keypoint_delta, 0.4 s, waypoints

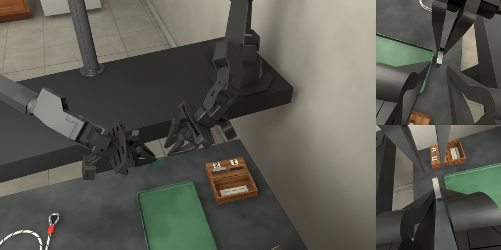R -115 660 647, 70 69 20, 29 -1 -96, 8. L -66 643 662, -67 71 -21, -30 1 95, 28. Camera 766, -2 65 76, 100 4 0

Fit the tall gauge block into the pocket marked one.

R500500500501500496499500504 L479519498503502495505502496
